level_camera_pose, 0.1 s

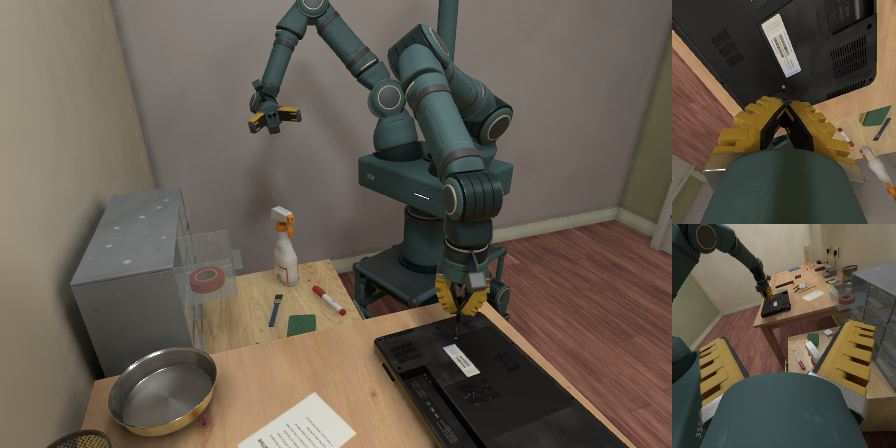R -172 258 1149, 33 7 -94, -94 14 -31, 87. L 191 441 567, 0 100 0, -97 0 26, 0. Camera 1275, -2 45 89, 100 4 0
R457565537533507406406514469087 L548610392500600500403500526000

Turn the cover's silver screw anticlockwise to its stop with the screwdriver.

L547610391500600500412500547000
